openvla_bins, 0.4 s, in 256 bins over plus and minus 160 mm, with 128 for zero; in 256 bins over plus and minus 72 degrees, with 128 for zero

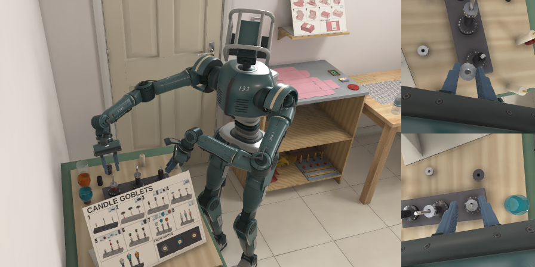R -377 154 1700, 20 97 13, -90 23 -38, 38. L -140 151 1764, -54 69 49, 3 -56 82, 30. Base. Camera 2115, 3 -83 -56

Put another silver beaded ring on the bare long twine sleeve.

128 128 128 128 128 128 88 120 106 135 128 130 129 48 128 128 128
